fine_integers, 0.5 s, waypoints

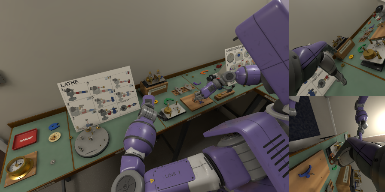R 473 -116 90, 54 27 -79, -37 93 6, 0, tips 15 38 124, 16 56 125, 6 44 71, -10 40 63. L 527 205 118, 42 -19 -89, -75 48 -45, 96, tips 15 12 123, 24 -105 124, 6 -106 125, -10 -40 66. Base. Camera 31 498 713, 66 -34 -67, -46 -89 0
47291,-11593,8979,-4457,24649,2326,0,1519,3819,12410,1602,5633,12525,641,4382,7122,-982,4018,6299,52667,20474,11781,-13614,24549,-5467,9600,1510,1229,12299,2391,-10540,12434,608,-10620,12530,-977,-3992,6591,0,0,0

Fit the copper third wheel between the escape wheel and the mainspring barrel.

47281,-11579,12475,-4471,24667,2336,39,1561,4160,12314,1677,5311,12484,638,4372,7100,-984,4019,6289,52654,20470,11767,-13608,24544,-5432,9600,1501,1196,12309,2354,-10556,12428,546,-10622,12529,-979,-3992,6581,4,6,-1
